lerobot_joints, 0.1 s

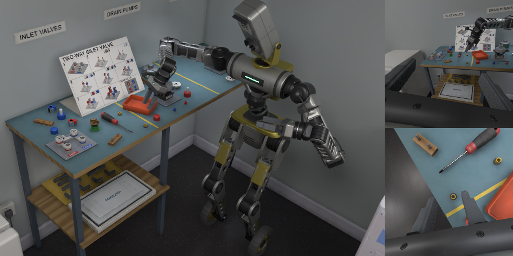R joints 68 80 -62 127 -114 86 66, 419 -351 129, 43 -16 -89, -34 -94 0, 43. L joints 17 48 19 115 -55 75 -59, 388 229 304, 28 -96 -7, -91 -25 -34, 110. Torso joints 423. Base. Camera 1611 817 1154, -66 -49 -57, -64 76 8
{"right_j1.pos": 67.7, "right_j2.pos": 79.7, "right_j3.pos": -61.8, "right_j4.pos": 127.2, "right_j5.pos": -114.3, "right_j6.pos": 86.4, "right_j7.pos": 65.8, "right_grip.pos": 39, "left_j1.pos": 16.8, "left_j2.pos": 48.1, "left_j3.pos": 18.8, "left_j4.pos": 115.3, "left_j5.pos": -55.0, "left_j6.pos": 75.0, "left_j7.pos": -58.8, "left_grip.pos": 100, "t1.pos": 422.8, "forward.pos": 0.0, "left.pos": 0.0, "turn_left.pos": 0.0}

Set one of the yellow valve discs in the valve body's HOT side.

{"right_j1.pos": 61.1, "right_j2.pos": 80.0, "right_j3.pos": -65.6, "right_j4.pos": 127.3, "right_j5.pos": -120.9, "right_j6.pos": 79.6, "right_j7.pos": 69.2, "right_grip.pos": 29, "left_j1.pos": 16.8, "left_j2.pos": 48.1, "left_j3.pos": 18.8, "left_j4.pos": 115.3, "left_j5.pos": -55.0, "left_j6.pos": 75.0, "left_j7.pos": -58.8, "left_grip.pos": 100, "t1.pos": 422.8, "forward.pos": -0.1, "left.pos": 0.0, "turn_left.pos": 0.0}
